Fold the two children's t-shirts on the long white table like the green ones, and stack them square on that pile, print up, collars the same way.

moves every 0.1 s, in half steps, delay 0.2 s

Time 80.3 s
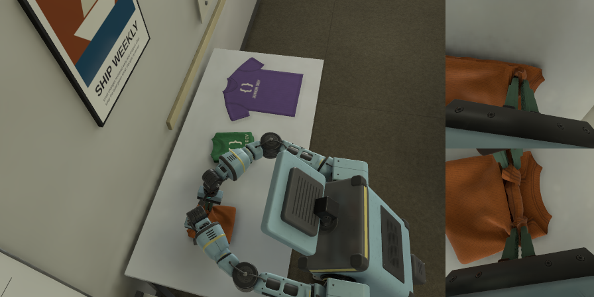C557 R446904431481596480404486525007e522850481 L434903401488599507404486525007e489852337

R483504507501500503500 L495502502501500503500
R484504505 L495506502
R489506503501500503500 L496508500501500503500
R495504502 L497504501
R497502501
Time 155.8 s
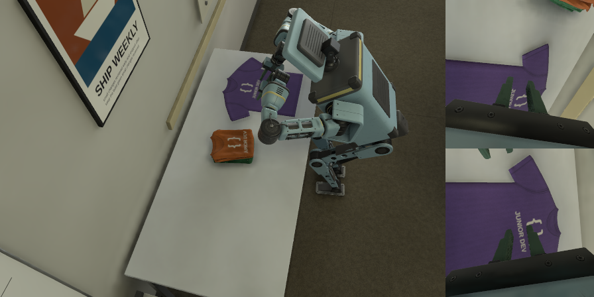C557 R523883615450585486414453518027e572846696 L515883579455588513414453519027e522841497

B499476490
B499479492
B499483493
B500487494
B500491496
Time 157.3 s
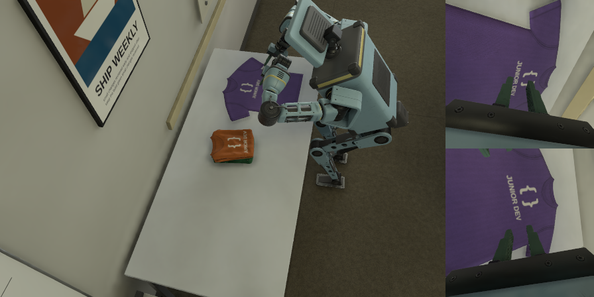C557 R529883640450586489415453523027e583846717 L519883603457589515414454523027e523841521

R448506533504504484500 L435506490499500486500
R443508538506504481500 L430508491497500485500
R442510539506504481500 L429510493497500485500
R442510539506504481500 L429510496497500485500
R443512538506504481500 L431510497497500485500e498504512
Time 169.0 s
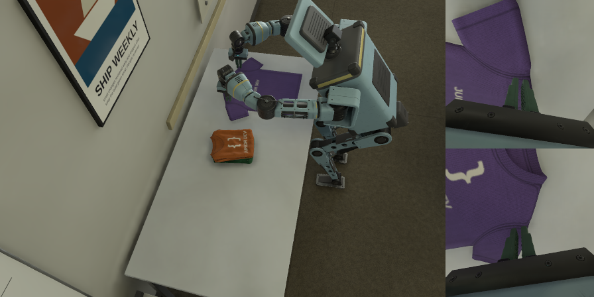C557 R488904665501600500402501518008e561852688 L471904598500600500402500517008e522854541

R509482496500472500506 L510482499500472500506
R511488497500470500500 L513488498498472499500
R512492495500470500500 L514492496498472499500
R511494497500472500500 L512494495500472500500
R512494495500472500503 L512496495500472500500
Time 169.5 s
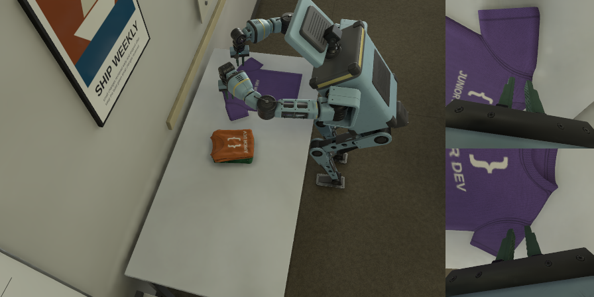C557 R491900665500600500400500494020e562850690 L473900598501600499400500494021e522853539

R514496496500472500500 L512496495500472500500e499494486
R513496498500472500500 L512496495500472500504e499492486
R513496498500472500500 L512496495500472500500
R515496494500472500500 L514496496501472498500
R515498494501472498500 L515496494501472498500
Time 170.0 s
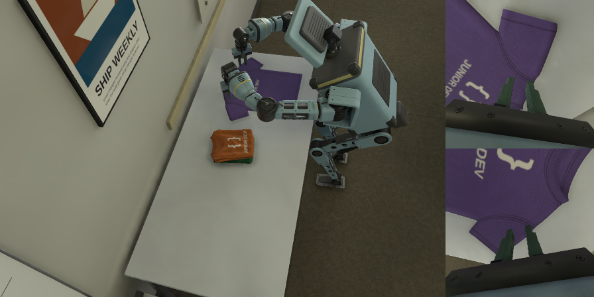C557 R494898663500600500406500466023e564850694 L477898597500600499406500466025e521852535

R514498496501472498504 L515498492500472500500
R516496495500472500500 L515498492500472500500
R516496495500472500500 L515498492500472500504
R517498493500472500500 L515498492500472500500
R517498493498472499500 L516498491500472500505
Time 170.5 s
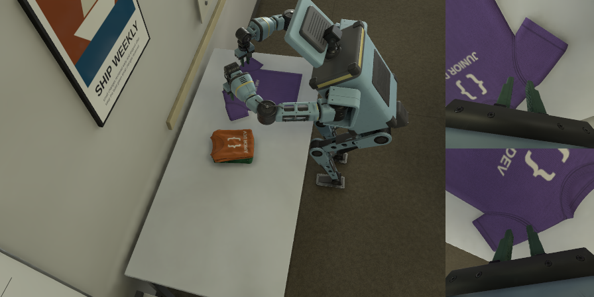C557 R499897662500600500419501442027e566850697 L481897595500600500419500442025e521853531

R519498494498472499500 L518498492501470498500
R519498494500472500504 L518498492501470498506
R519498494500472500500 L519498490500472500500
R520498493500472500500 L519498490500472500500e501494482
R520500493500472500500 L519498490500472500500
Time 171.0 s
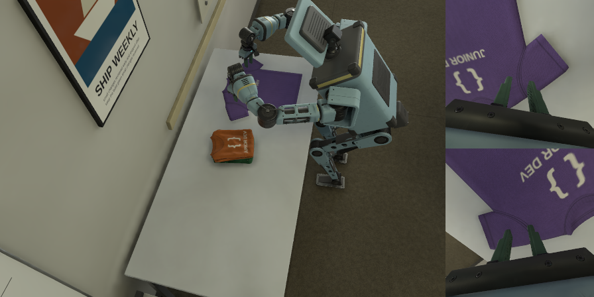C557 R503897661500600500435500424031e568850700 L485897593500600500435500424031e522854527

R520500493500472500500 L519498490500472500503
R520500493500472500500 L519500490500474500500
R519498494501474498503 L519500490501476498500
R518500496501478498500 L516500491501478498500
R516500495500482500500 L514500491498482499500
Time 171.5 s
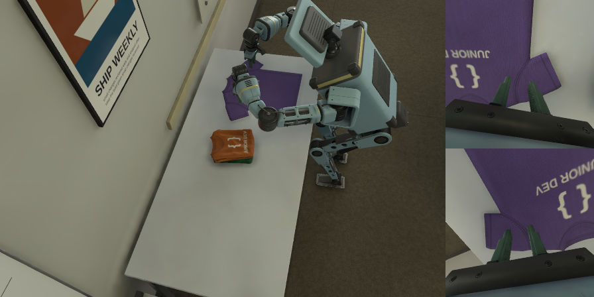C557 R509896659500600500459500409034e570850703 L491896590500600500459500409034e522854521

R514500496500484500500 L513500493498484499500
R511500497500486500500 L512500495500486500500
R508500498500490500500 L507500495500490500500
R506500497500494500500 L506500497500494500500
hold
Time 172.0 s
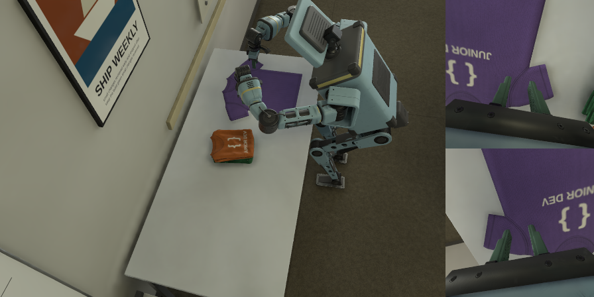C557 R513896658500600500473500404034e572851705 L494896588500600499473499404034e523854518

hold
hold
B497500500
B488500500
B476499500
B463498500
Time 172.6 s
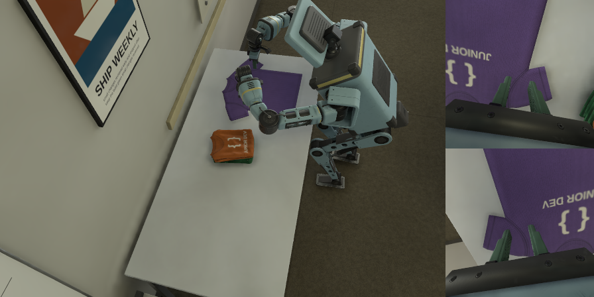C557 R514897657501600500474500404034e574851705 L496897588501600499474499403034e525854518

B452498501
B444498501
B439498500
B437498500
B437497501
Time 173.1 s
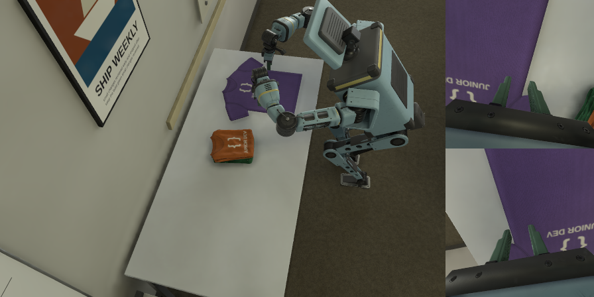C557 R540896651501600500474500403034e599851699 L522896582500600499474500403034e550854512

B440497501
B446498500
B454498500
B464499500
B476499500
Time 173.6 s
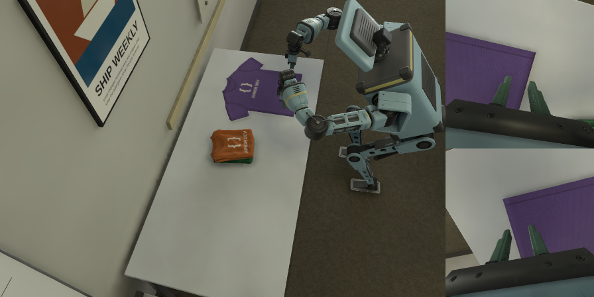C557 R571896644500600500474500403034e629851692 L553896575500600499474500403034e581854505

B488499500
hold
hold
hold
hold
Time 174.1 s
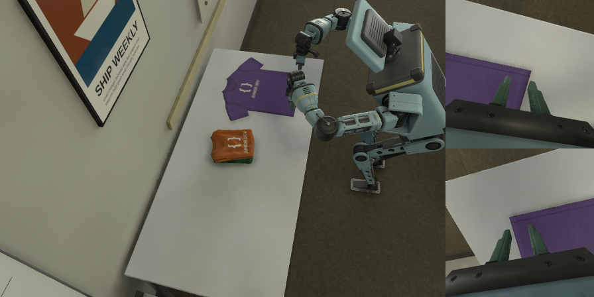C557 R577896643500600500474500403034e636851691 L559896573500600499474499403034e587854503

hold
hold
R498516499 L497516501
R498532499500500500503 L496532500500500500503
R498542499 L494542499
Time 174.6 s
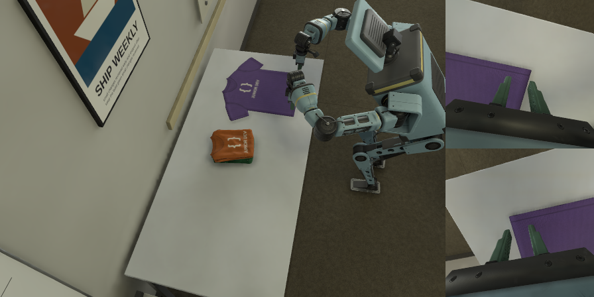C557 R577897643500600500474500403034e636851691 L559897573500600499474500403034e587854503

R496542498 L493544501
R496542498 L493542501502500501500
R498536499 L496536500
R498522499 L498520499
L500506500
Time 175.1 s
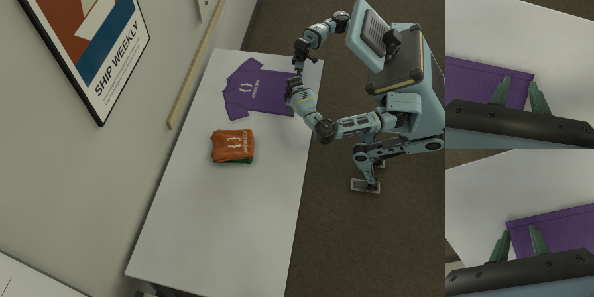C557 R577908642500600500474500403037e635856690 L557908573500600500474500403037e587860503

hold
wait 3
L497500501
hold
hold
hold
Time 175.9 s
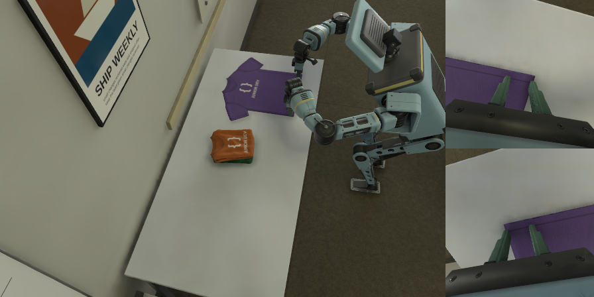C557 R576909642500600500474500403037e635857690 L557909573500600500474500403037e588861503

R500502500
R500504500 L500504500
R500506500 L500506500
R500506500 L500508500
R500506500 L500508500
R500506500 L500508500
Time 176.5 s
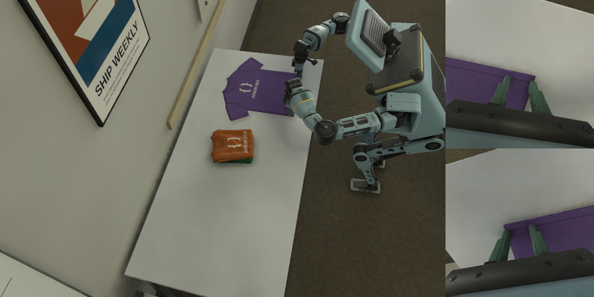C557 R576910642500600500474500403037e635858690 L557910573500600500474500403037e588861503

R500508500 L500508500
hold
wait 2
R500506500500500500494 L502508501498500499495
R499508497 L501508503
R499508497500500500496 L500508504500500500491
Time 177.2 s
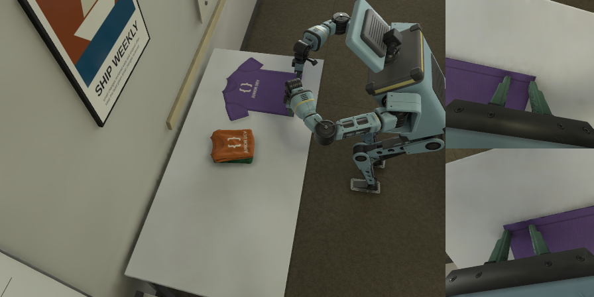C557 R576911642500600500474500403037e636858690 L557911573500600500474500403036e588862503

R497506496 L500508504
R497508496501500498495 L501508503500500500497
R498508495 L503508504
R500506496500500500495 L503508504498500499495
R498508495 L502508505
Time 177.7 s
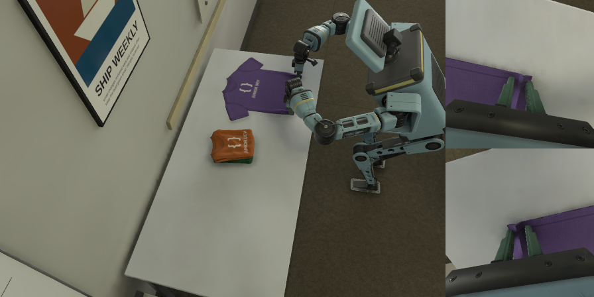C557 R576911641500600500474500403022e635858690 L557911574499600500474500403022e588862504

R500508496500500500495 L502508505499500497495
R498508495
R500508496501500498496 L501508503500500500497
R498508495 L502508505
R498508495501500498497 L502508505500500500497
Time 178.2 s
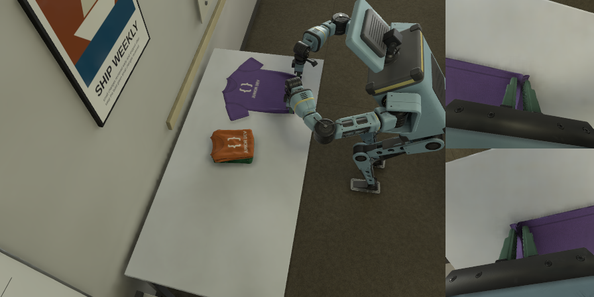C557 R576911640499600500474500403008e635858689 L557911576500600500474500403010e587862505

R500508496 L502508505
R500508496 L503508504
R498508495 L502508505
R498506495
R500508496500500500490
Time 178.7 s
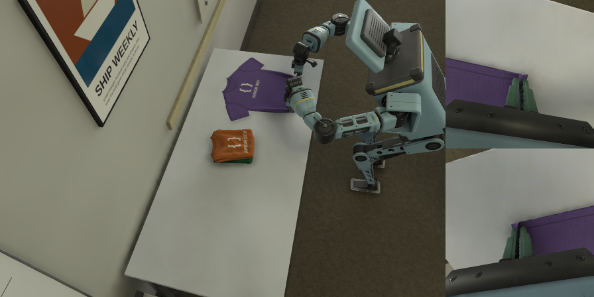C557 R576911639500600500474500403004e634858688 L558911577500600501474500403005e587862506

hold
hold
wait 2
R503502499 L503504499
R506496497 L507498499
R509488496500498500500 L510490499499500502500
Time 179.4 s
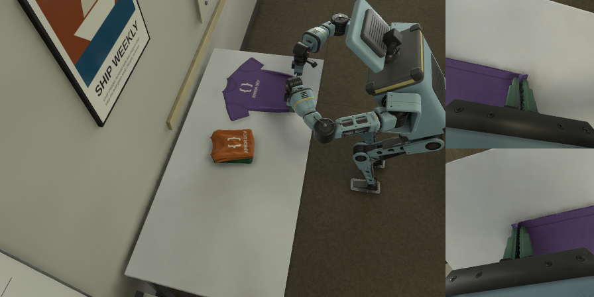C557 R575911638500600500474500403003e634858688 L558911577500600500474500403005e587862506

R512482495 L512482495
R515474497501500503500 L515474494501500503500
R518470496 L518470496501500503500
R519466494501500503500 L521464495
R522462494501500503500 L522460494501500503500
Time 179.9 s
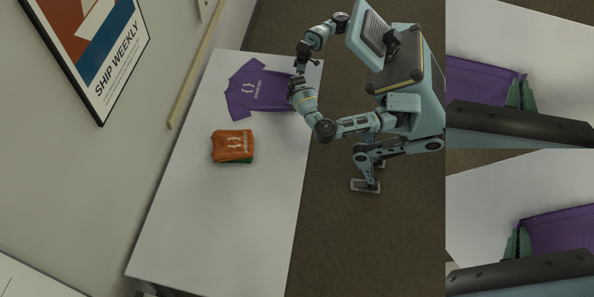C557 R578906638498600500474500403003e635856689 L561906576498600501474500403005e587861504

R524454493503500504500 L525456491502500505500
R530450491502500505500 L530450491502500505500
R533446489502498508500 L534446491501500507500
R537442490502500508500 L538442489501500510500e503462486
R540438490502500508500 L541440488501500510500e506446481
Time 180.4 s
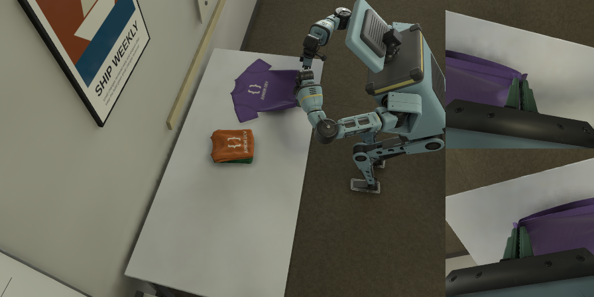C557 R585894636494600501475500403003e637851692 L568894575494600502474500403005e588856501

R541438488502500508500 L539440487502500508500e509442480
R535440490504500509500 L535440490502500508500
R527444492504500509500 L527444492503500511500e509454487
R515446497503500511500e504482502 L514448496503500511500e511448488
R502448501503500511500e517446502 L500450500503500511500e511454492
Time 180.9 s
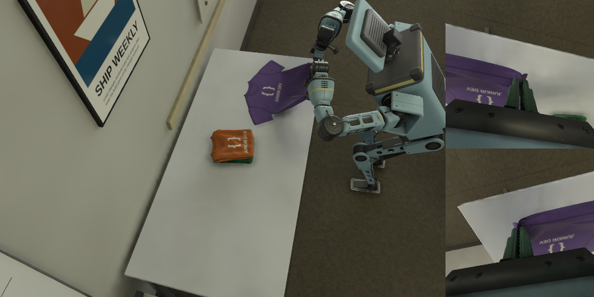C557 R595877633484599504475500403003e640842695 L578878572484599504474500403005e590844496

R478454506503500511500e515440497 L480454507503500511500e504474505
R458454511504500514500 L459454512504500514500e501482510
R441462516504500514500 L440462518504500514500e499486518
R430460519505500516500 L432460520504500514500e500482516
R432460520505500516500 L432458520504500514500
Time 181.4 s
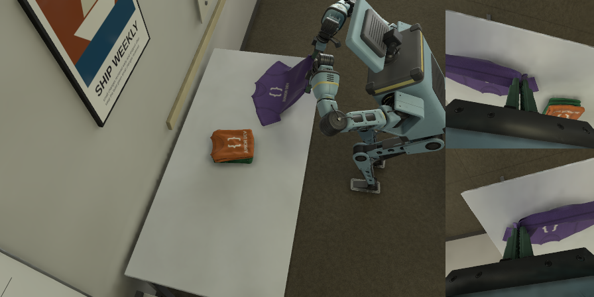C557 R590864634474596507475500403003e643832694 L573864573473596507474500403005e592834495

R439458517505500516500 L438456519503500515500
R443456517504500514500 L443456517505500516500
R447452514506500515500 L448452517505500516500
R449450514505500516500 L450450516505500516500
R451450515505500516500 L451450515505500516500
